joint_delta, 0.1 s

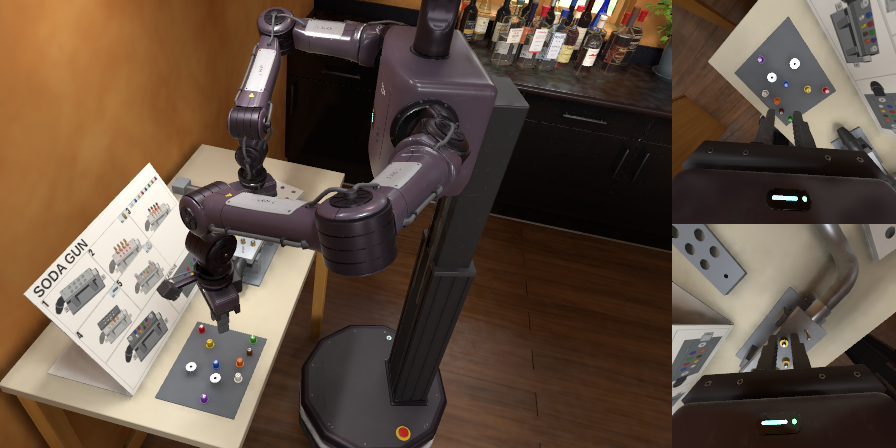R joints 90 21 -114 102 -67 -5 51, 410 -56 955, 0 0 -100, -87 -49 0, 19. L joints 110 60 -128 106 -68 4 -17, 446 321 1017, 0 0 -100, 49 -87 0, 25. Torso joints 862. Base. Camera 314 929 1812, -9 -75 -66, -100 5 9

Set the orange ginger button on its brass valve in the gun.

R526512518520476522509540 L486518503517504481490500 T496 B500500500
